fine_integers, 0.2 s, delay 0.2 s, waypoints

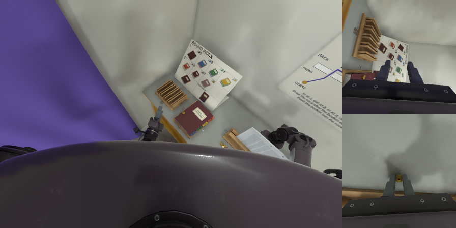R 333 -545 22, 0 0 -100, -60 -80 0, 17. L 430 86 193, 98 -21 -5, 5 -1 100, 40. Base. Camera 114 2 843, 42 3 -91, 8 -100 0
33295,-54462,2167,-29785,9882,17,1679,43047,8601,19254,13455,10850,10329,4006,0,0,0

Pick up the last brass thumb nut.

37058,-51169,7167,-30353,8063,-10,0,43068,8633,19213,13473,10905,10285,4006,33,-41,6
